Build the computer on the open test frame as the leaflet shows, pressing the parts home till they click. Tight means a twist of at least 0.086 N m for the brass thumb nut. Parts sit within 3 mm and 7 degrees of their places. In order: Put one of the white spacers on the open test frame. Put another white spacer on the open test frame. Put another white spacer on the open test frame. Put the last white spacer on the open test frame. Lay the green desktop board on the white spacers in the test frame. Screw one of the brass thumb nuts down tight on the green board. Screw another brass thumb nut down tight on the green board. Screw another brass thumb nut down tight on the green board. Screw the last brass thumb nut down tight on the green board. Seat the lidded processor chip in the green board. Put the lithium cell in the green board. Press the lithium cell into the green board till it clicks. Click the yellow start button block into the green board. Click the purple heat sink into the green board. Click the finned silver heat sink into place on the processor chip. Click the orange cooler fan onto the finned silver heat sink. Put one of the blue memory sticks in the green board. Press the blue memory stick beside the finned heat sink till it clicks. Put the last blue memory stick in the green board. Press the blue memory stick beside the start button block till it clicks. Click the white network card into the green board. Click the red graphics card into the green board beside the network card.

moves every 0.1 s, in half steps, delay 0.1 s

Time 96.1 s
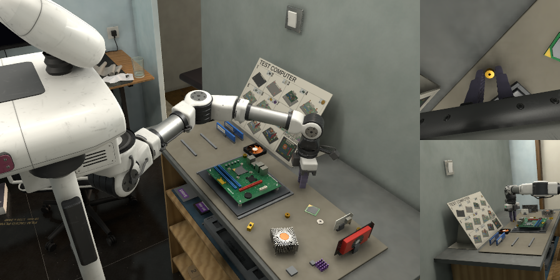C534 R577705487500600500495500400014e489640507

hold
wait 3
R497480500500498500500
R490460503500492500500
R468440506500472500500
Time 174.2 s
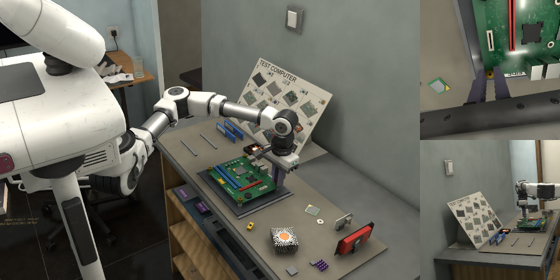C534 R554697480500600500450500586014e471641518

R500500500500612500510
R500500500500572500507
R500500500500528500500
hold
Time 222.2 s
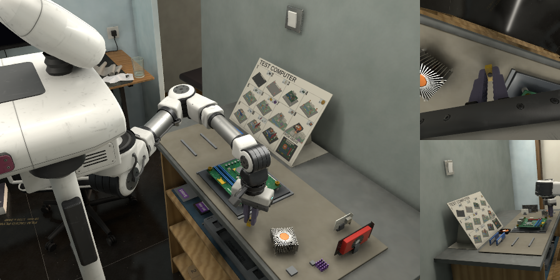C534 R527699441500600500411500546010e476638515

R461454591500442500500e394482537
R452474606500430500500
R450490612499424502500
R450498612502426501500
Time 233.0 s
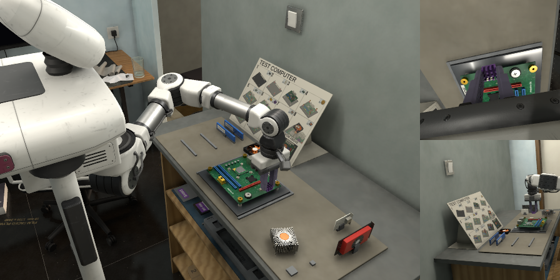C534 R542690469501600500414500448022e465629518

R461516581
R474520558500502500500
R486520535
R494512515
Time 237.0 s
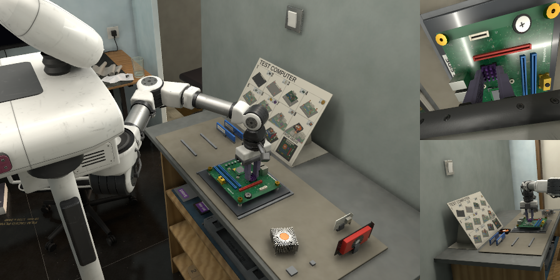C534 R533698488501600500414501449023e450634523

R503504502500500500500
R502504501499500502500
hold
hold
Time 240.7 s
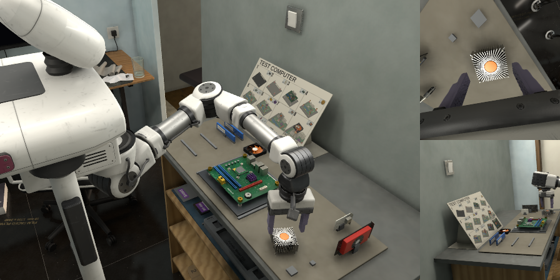C534 R549691422500600500400500494076e498628497

hold
R500512500
R500526500500502500500
R498534499
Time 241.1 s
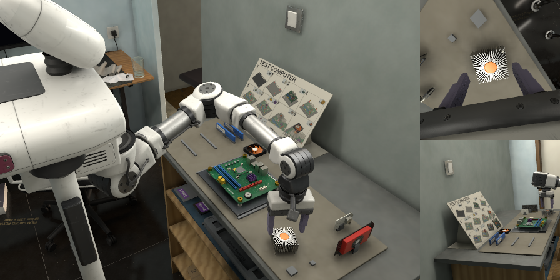C534 R549692422500600500400500494076e498628497

R498532499
R499530502
R499524502
R500514500
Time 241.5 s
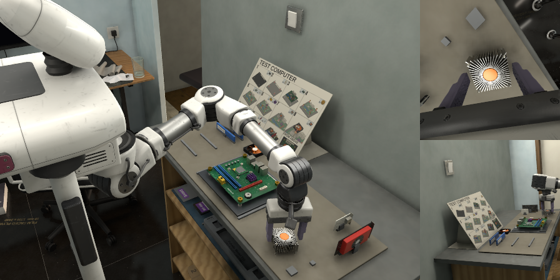C534 R549699422500600500400500495076e499632497

hold
hold
R500500500500500500460
R500500500500500500460
R500500500500500500460
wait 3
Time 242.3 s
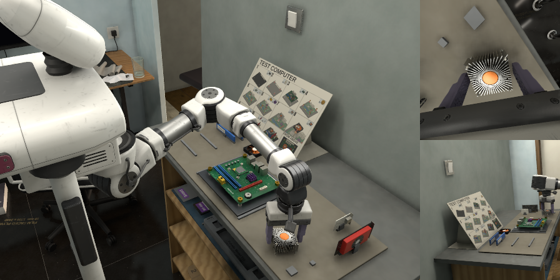C534 R549701422500600500400500495076e499632497

R500500500500500500460
R500500500500500500490
R500500500500500500490
R500500500500500500490
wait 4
R499482504
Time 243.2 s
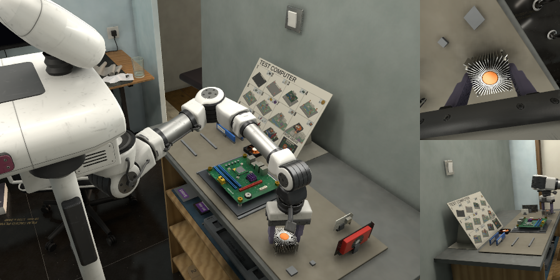C534 R549701422500600500400500495063e499632497

R497464510500498500500
R490446533500494500500
R481440558500488500500
R472448587500484500500
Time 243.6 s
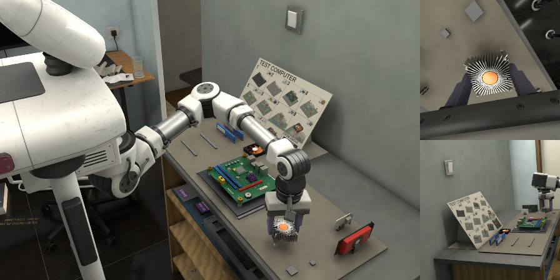C534 R548693426500600500400500492063e496629499

R467464600500482500500
R465478609500480500500
R464486611500480503500
R462492612500480503500
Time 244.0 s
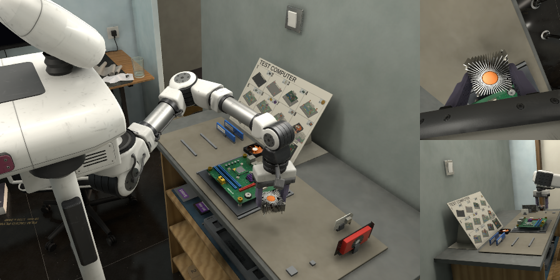C534 R541686447501600500402501479063e479625510

R462496612500480500500
R462500612500480500500
R465500612502480501500
R465502612502480501500
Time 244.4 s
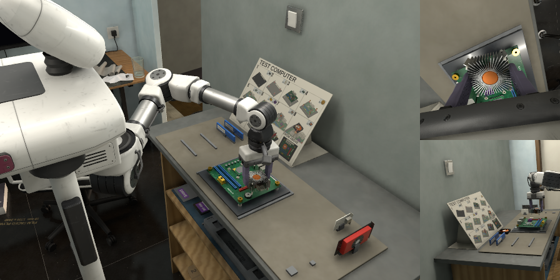C534 R533685471500600499406500465063e459626519

R465504609500480500500
R465510602500482500500
R472514587500486500500
R481518558502490501500
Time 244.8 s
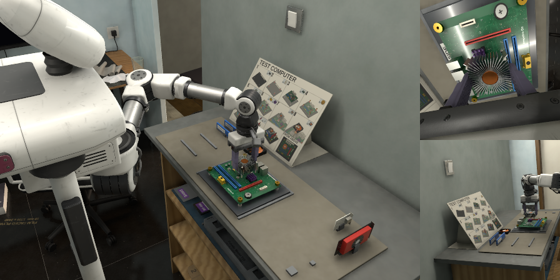C534 R526687493500600499412500452063e442628522

R490520530502494501500e484518505
R497514510e495514504
hold
hold
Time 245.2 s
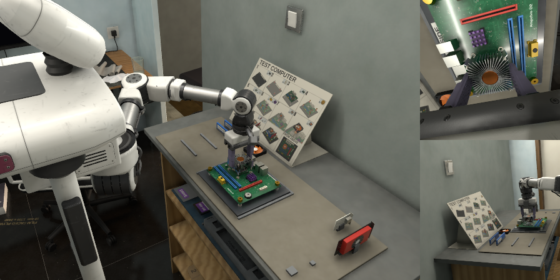C534 R525690499499600500414499449063e437632523

R500498500
R500500500
R500504500501500498500
R500508497
R500508497
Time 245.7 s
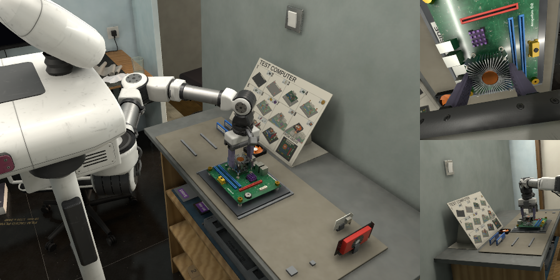C534 R525691499500600500414500449063e437632523

R500508500498502499500
R500508500
R500508500500500500500
hold
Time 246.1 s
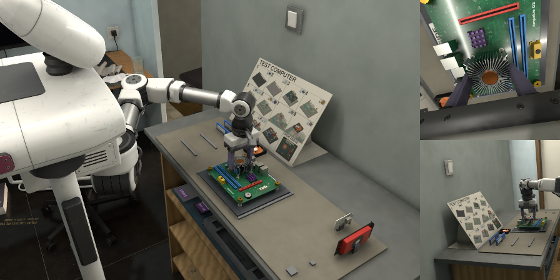C534 R525693499501600500413501450063e437633524

R500502500
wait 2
R500504500
R500508500
R500512500
R500516500
R500522500
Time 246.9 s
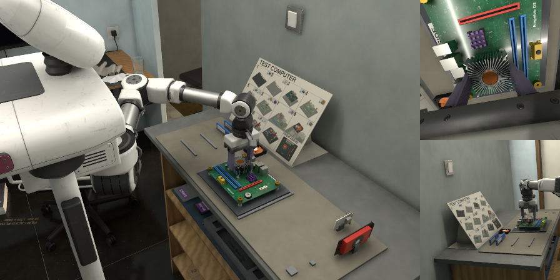C534 R525693499501600500414501450063e437633524

R500526500
R500530500
R500532500
R500538500
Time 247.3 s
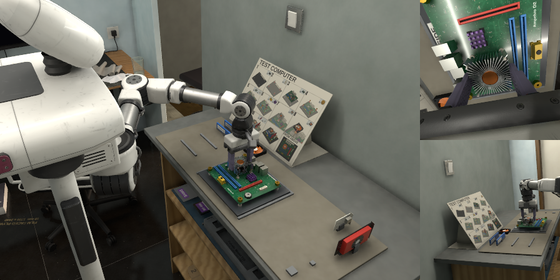C534 R525693499500600500414500450063e437633524

R502502501
hold
hold
hold
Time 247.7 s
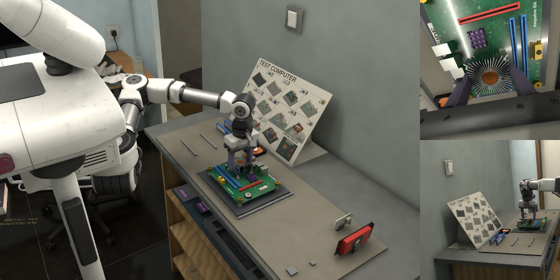C534 R525693499501600500414501450063e437633524

hold
hold
R500500500
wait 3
R502500501500500500510
R500500500500500500507
hold
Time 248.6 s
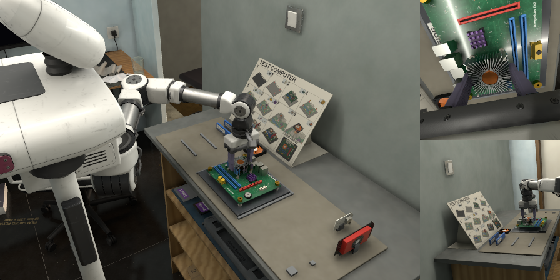C534 R525693499501600500414501450063e437633524

hold
hold
hold
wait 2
R500482500
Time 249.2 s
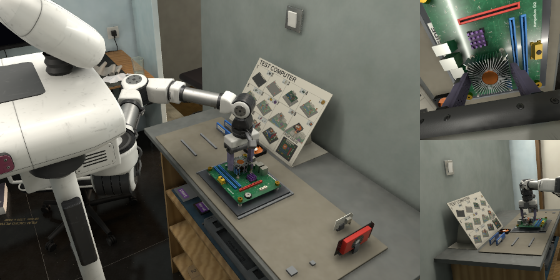C534 R525693499501600500414501450070e437633524

R502462501500498500500
R508450513500484500500
R514452528500466500507
R522470550500442500500
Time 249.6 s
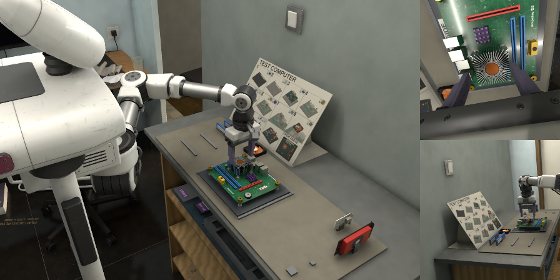C534 R526686501501600500418501443070e437630523

R529486565500424500500
R533496573500416500500
R533500573500416500500
R532502574500416500500
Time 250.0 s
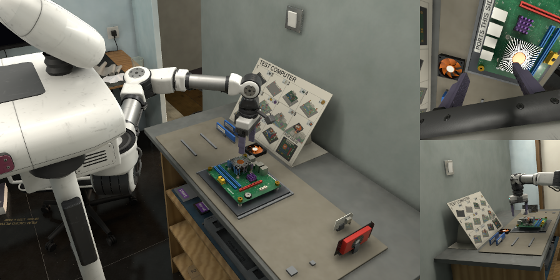C534 R532683514500600500459500409077e441626522

R533506573501416498500
R533516573503414500500
R534530571503416500500
R530550563501428498500
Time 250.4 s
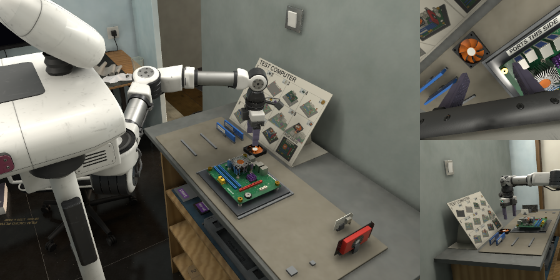C534 R539685529500600500519500402077e447625521

R521568551500442500500
R513564530500464500500
R506548512
R500524503501498498500
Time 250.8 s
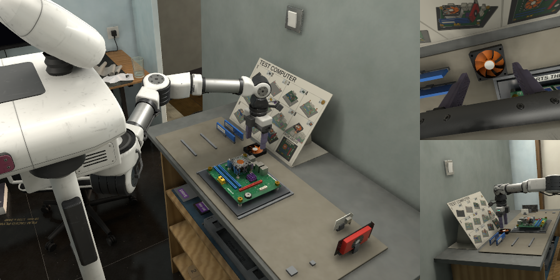C534 R543697538499600499553500415077e454631521

hold
hold
hold
R501514498
R501528498
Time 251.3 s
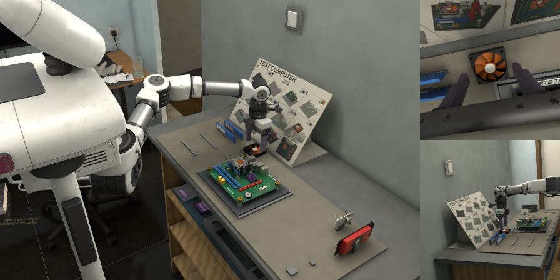C534 R543699538500600500553500415077e454633522

R501534498
R500528500
R500518500
hold
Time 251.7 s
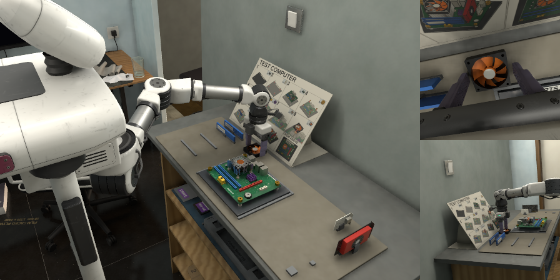C534 R543705538500600500553500415077e454635522

hold
R500498500500500500460
R500500500500500500460
R500500500500500500460
R500500500500500500460
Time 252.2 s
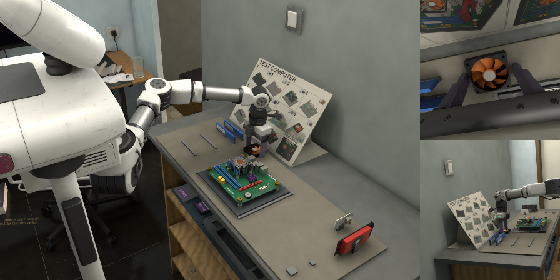C534 R543706538500600500553500415074e454636522

R500500500500500500490
R500500500500500500490
R500500500500500500490
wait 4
R500478500
R498454496
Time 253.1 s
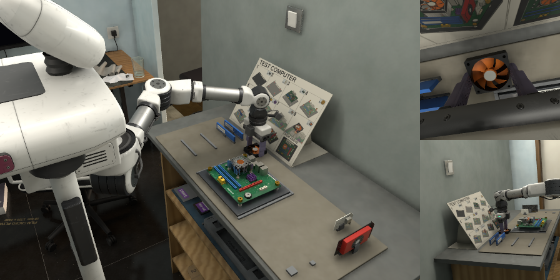C534 R543706538500600500553500415064e454636522

R492422487
R485406471
R474408442
R464428415
